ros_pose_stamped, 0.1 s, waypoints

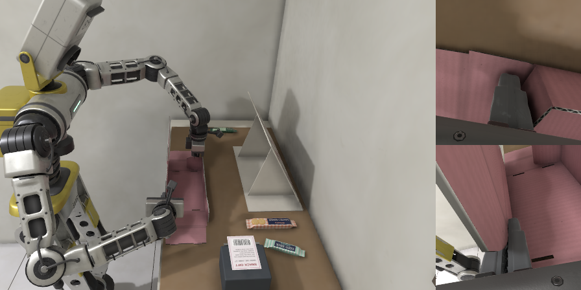R 379 -106 70, -1 94 -34, 100 0 -4, 3. L 485 136 30, -5 0 -100, -1 -100 0, 0. Base. Camera 432 -978 808, 10 85 -52, 99 -9 6
right_pose: {position: {x: 0.3789, y: -0.1061, z: 0.0700}, orientation: {x: -0.588, y: -0.571, z: -0.394, w: 0.417}}
right_gripper: {position: 0.0027}
left_pose: {position: {x: 0.4849, y: 0.1358, z: 0.0298}, orientation: {x: -1.000, y: 0.003, z: 0.024, w: 0.002}}
left_gripper: {position: 0.0000}
base: {forward: 0.0000, left: 0.0000, turn_left: 0.000}

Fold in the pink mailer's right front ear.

right_pose: {position: {x: 0.3803, y: -0.1059, z: 0.0681}, orientation: {x: -0.588, y: -0.569, z: -0.396, w: 0.416}}
right_gripper: {position: 0.0000}
left_pose: {position: {x: 0.4737, y: 0.1131, z: 0.0308}, orientation: {x: -1.000, y: 0.003, z: 0.006, w: 0.001}}
base: {forward: -0.0001, left: 0.0000, turn_left: 0.000}
